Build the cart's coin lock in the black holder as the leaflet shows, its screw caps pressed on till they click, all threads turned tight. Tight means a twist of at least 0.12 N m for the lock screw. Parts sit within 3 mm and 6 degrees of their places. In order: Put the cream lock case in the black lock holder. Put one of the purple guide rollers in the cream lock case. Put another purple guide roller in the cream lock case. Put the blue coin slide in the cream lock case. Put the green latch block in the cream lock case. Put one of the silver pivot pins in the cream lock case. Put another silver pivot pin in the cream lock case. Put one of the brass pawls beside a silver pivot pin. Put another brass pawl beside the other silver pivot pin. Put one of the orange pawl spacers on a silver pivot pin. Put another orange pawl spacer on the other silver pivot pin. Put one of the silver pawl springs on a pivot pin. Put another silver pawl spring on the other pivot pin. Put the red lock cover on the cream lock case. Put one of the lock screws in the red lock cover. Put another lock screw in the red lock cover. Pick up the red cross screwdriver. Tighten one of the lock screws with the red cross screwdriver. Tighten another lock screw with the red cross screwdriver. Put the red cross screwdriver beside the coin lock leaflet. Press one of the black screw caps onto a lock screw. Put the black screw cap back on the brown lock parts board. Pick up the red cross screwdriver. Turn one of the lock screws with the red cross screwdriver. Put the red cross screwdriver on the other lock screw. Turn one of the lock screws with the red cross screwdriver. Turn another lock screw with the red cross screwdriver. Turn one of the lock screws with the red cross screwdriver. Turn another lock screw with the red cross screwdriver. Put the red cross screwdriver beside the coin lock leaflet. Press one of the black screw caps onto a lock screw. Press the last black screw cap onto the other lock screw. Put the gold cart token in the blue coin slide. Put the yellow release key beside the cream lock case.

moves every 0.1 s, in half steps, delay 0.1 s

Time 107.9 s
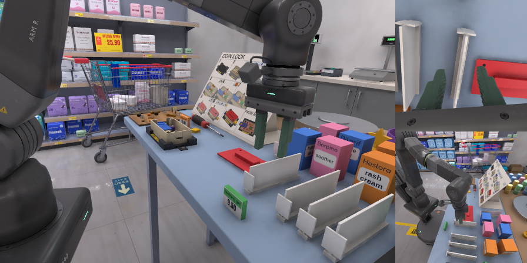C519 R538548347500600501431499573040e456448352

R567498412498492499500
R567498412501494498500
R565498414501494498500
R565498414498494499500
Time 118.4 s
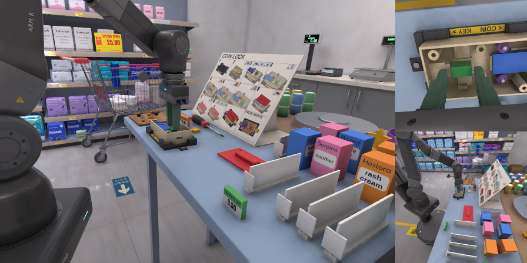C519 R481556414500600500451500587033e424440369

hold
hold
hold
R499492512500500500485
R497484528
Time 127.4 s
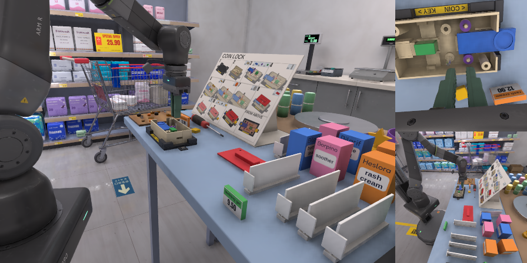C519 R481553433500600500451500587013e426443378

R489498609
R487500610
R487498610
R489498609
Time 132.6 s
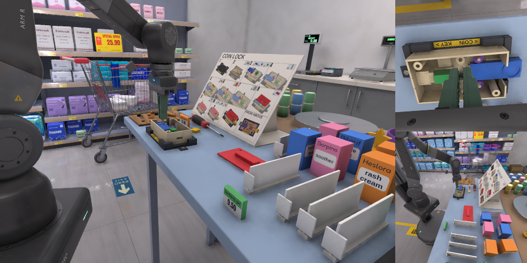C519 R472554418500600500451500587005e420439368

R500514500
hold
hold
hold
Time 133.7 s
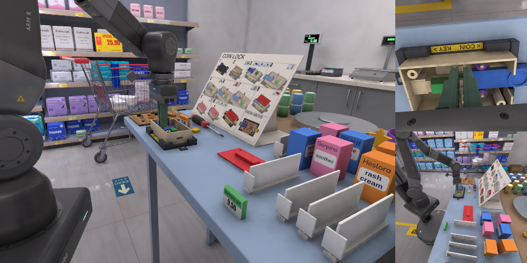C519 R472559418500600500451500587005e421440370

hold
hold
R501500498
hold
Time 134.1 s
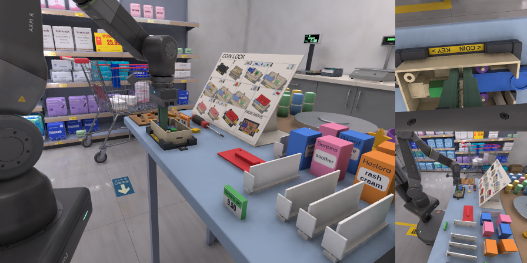C519 R472561418500600500451500587005e422440371

hold
hold
hold
R499500498500500500510
R499500498500500500508
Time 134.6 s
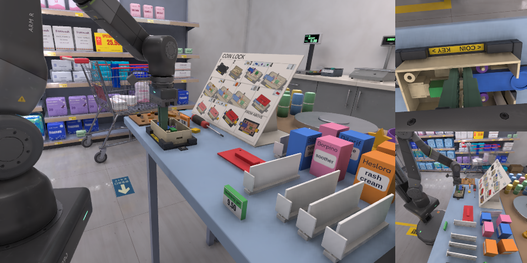C519 R472561418500600500451500587005e422440371

hold
hold
hold
R500490500
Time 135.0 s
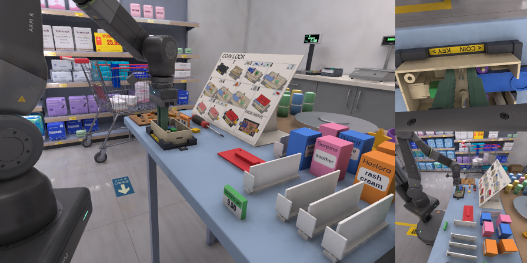C519 R472561418500600500451500587015e422440371

R501480498
R501474498
R501474498
R499482498
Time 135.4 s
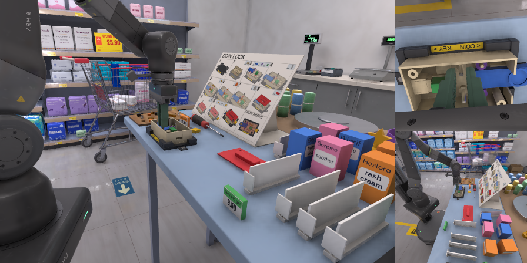C519 R472557418500600500451500587013e420439368

hold
hold
R501492513500498500540
R500484531500492500500
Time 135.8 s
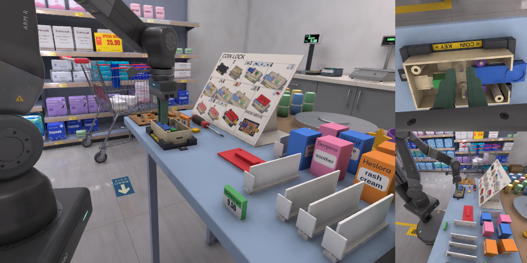C519 R472555418500600500451500587013e420439368

R499484558500484500500
R501490581500476500500
R501496598500470500500
R500500601502464501500
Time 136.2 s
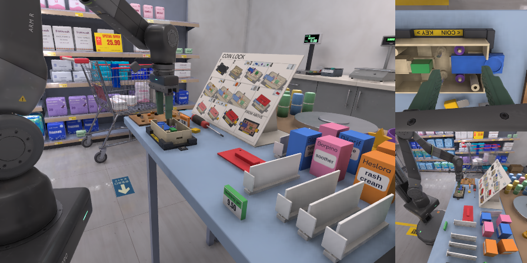C519 R473552432500600499440501580053e422442377

R500500601502460501500
R500498601500460500500
R501498604500460500500
R500500601502462501500
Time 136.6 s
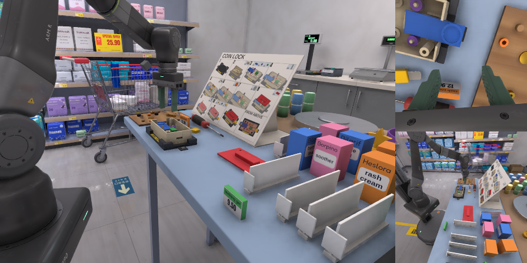C519 R473552455500600499419501559053e426448392

R499506595502468501500
R500510585502474499500
R500516560502482499500
R499520533502490501500
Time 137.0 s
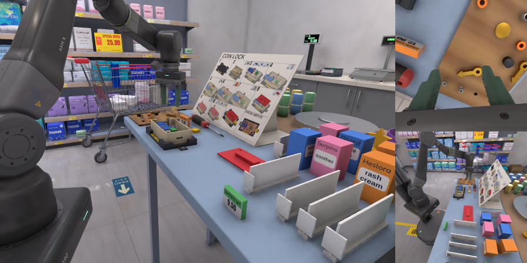C519 R473554475500600500408500540053e428456405

R499512512
R499504502500498500500
hold
hold
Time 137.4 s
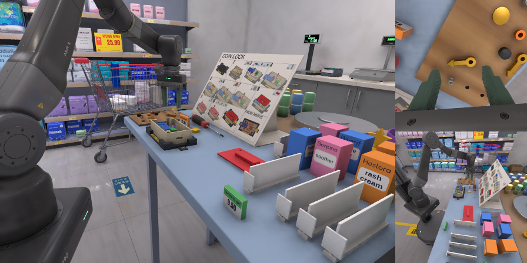C519 R473557477500600500407500536053e428457407

R499518498
R499538498
R499544498
R499534498
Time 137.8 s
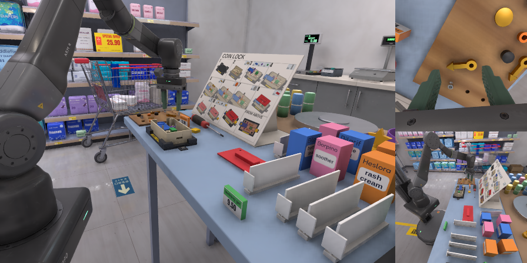C519 R473562477500600500407500536053e429459409

R499518498
R501506498
hold
hold
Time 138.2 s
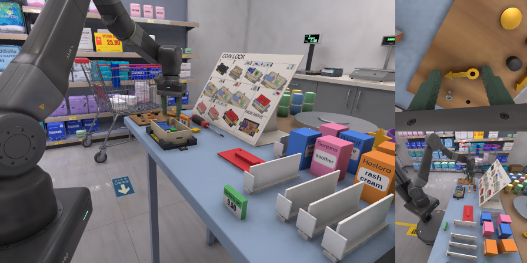C519 R473566477500600500407500536053e430460410

R499498498500500500460
R499498498500500500460
R498498499500500500460
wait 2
R499498498500500500490
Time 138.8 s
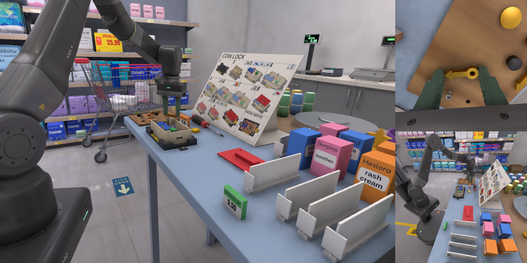C519 R473566477500600500407500536044e430460410

R499496498500500500490
R501480496502502501490
R502462494502506499500
R503448480501510498500
R504444462500516500500
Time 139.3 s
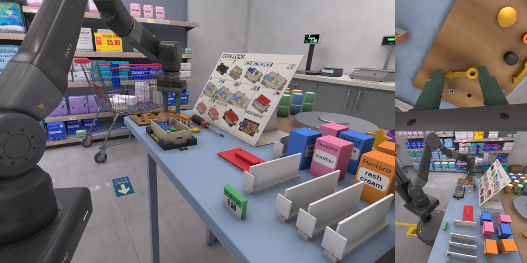C519 R473559476501600500408500540044e429457406

R511454437499524502500
R517468415500528500500
R520484404500534500500
R519494398498538499500
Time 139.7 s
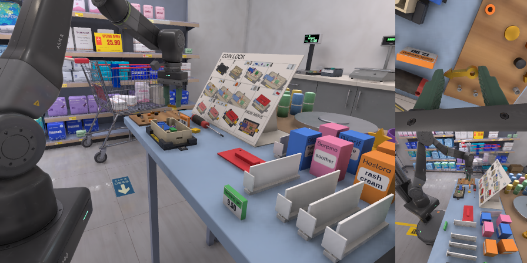C519 R476552460500600501419500558044e428449394

R520500396498538499500
R520500396500538500500
R520498396500536500500
R519498398500534500500
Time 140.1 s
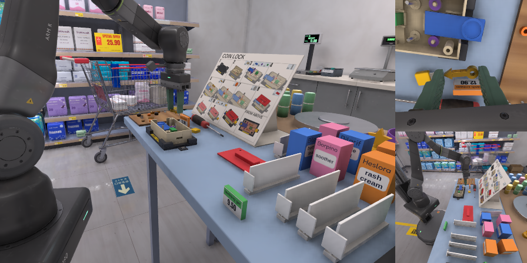C519 R481552438500600501438500578044e427444381

R517502407498528499500
R515504421498520499500
R510510449500512500500
R503512472500506500500
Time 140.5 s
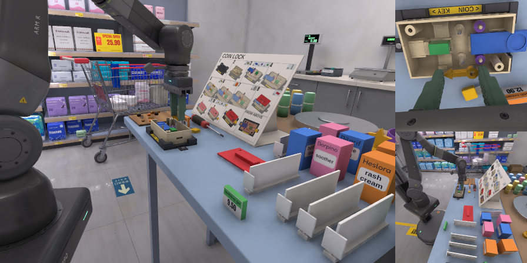C519 R484554421500600500451500587044e426441373

R501508490
hold
hold
hold
R501504498500498500500
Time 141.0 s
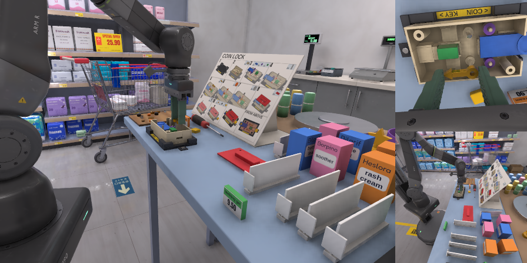C519 R484555420500600500452500588044e426441373

R501508498
R501510498500498500500
R500510500
R498508499
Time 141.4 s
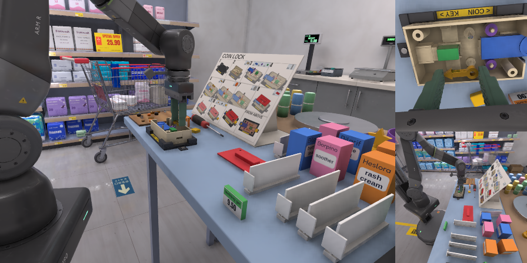C519 R484557420500600500451500587044e427442374

hold
R499498498
hold
R501498498
hold
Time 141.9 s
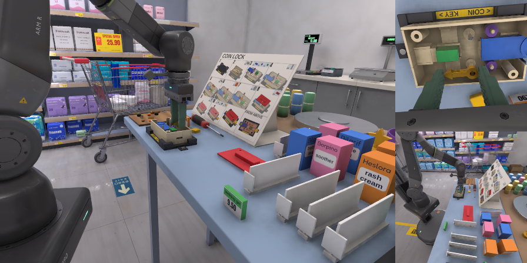C519 R484557420500600500451500587044e427442374

R501504498
R499514498
R499520498
R498520499
R500516500
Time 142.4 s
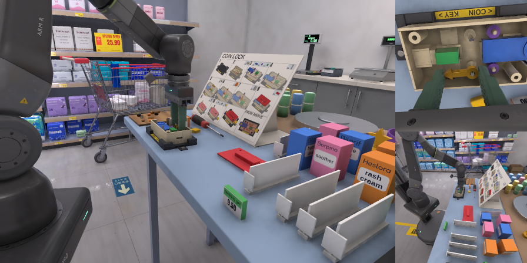C519 R484560420500600500451500587044e429443376

hold
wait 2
R499498498500500500510
R499498498500500500505
hold
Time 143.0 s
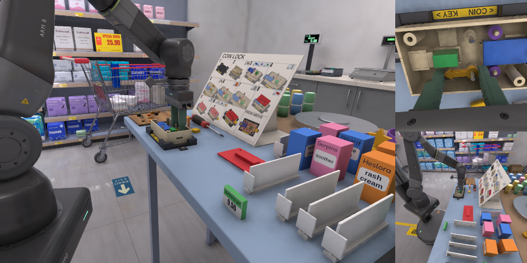C519 R484562420500600500451500587044e429443377

hold
hold
hold
hold
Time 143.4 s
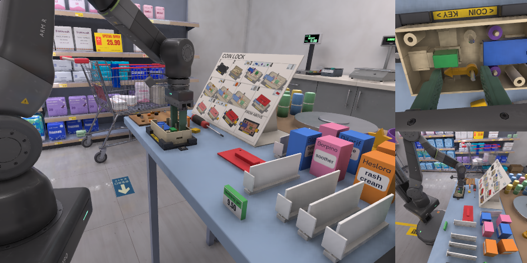C519 R484562420500600500451500587049e429443377

hold
R499490498
R499472498
R498460501500498500500
R495460509500494500500
R486470527500486500500
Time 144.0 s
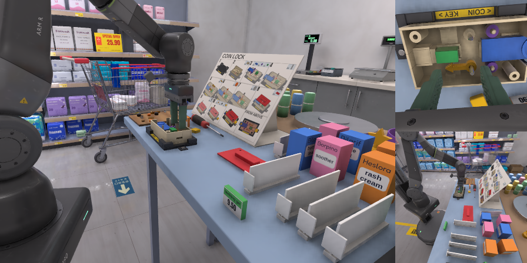C519 R484556421500600500450500586049e427442374

R475480553500472500500
R466488574500458500500
R460496587500444500500
R460498589502438501500
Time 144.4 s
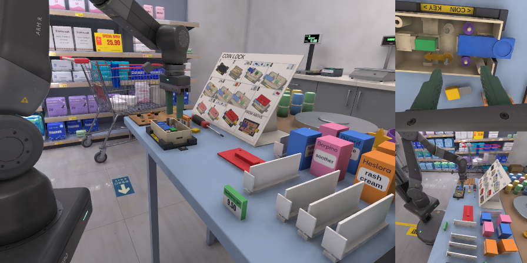C519 R478552433500600499430501572049e425443379

R461498585502434501500
R462498579500434500500
R465500577500434500500
R465500576502436501500
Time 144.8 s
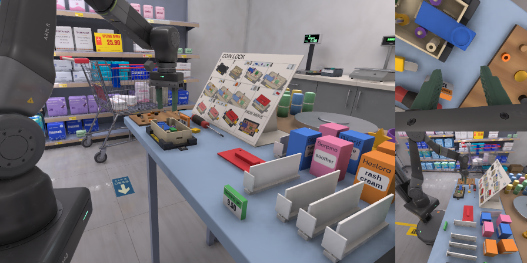C519 R470552452501600499405501531049e424446389

R465498576502436501500
R464498579500434500500
R461500585500434500500
R460502587502438501500
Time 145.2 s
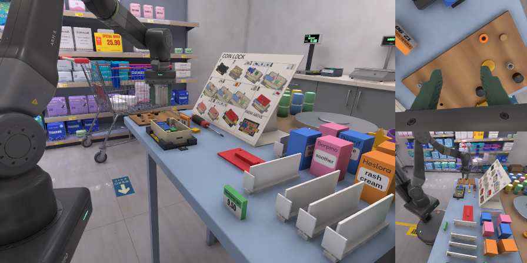C519 R463553469500600499402500482049e422451399

R461506585502446501500
R469514570500458500500
R480522544500474500500
R490518520502486501500
